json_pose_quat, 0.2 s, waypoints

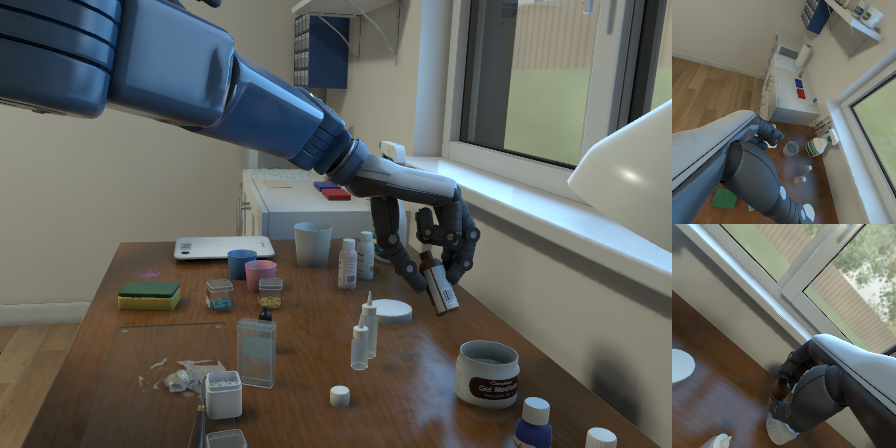R 949 -14 139, 30 -10 -95, 95 5 29, 26, tips 21 43 176, 34 91 178, 8 88 178, -14 60 79, -31 59 72. L 644 329 486, 79 -19 -58, 8 -91 41, 136, tips 21 15 175, 30 -148 177, 6 -149 178, -18 -150 173, -40 -147 146. Camera 633 -786 397, 21 95 -23, 98 -21 4
{"right": {"position": [0.949, -0.014, 0.139], "rotation": [0.144, 0.684, 0.712, 0.067], "gripper": 0.026, "thumb": [0.021, 0.043, 0.176], "index": [0.034, 0.091, 0.178], "middle": [0.008, 0.088, 0.178], "ring": [-0.014, 0.060, 0.079], "little": [-0.031, 0.059, 0.072]}, "left": {"position": [0.644, 0.329, 0.486], "rotation": [0.171, 0.881, 0.125, 0.424], "gripper": 0.136, "thumb": [0.021, 0.015, 0.175], "index": [0.030, -0.148, 0.177], "middle": [0.006, -0.149, 0.178], "ring": [-0.018, -0.150, 0.173], "little": [-0.040, -0.147, 0.146]}}

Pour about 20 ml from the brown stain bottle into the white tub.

{"right": {"position": [0.999, -0.113, 0.131], "rotation": [0.254, 0.538, 0.804, -0.011], "gripper": 0.011, "thumb": [0.022, 0.053, 0.174], "index": [0.033, 0.087, 0.177], "middle": [0.008, 0.084, 0.177], "ring": [-0.014, 0.060, 0.080], "little": [-0.030, 0.058, 0.073]}, "left": {"position": [0.644, 0.330, 0.485]}}
